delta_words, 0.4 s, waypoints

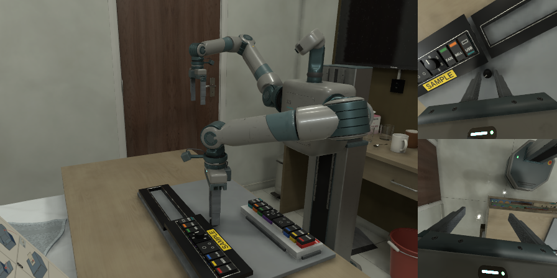R -57 290 1709, 0 100 0, 40 0 -92, 128. L 20 505 876, 0 100 0, -14 0 99, 37. Base. Camera 545, 0 28 96, 100 -1 0

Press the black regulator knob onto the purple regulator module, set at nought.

R right 0 tipaway 0 L left 1 down 9 tipaway 0 B500500500
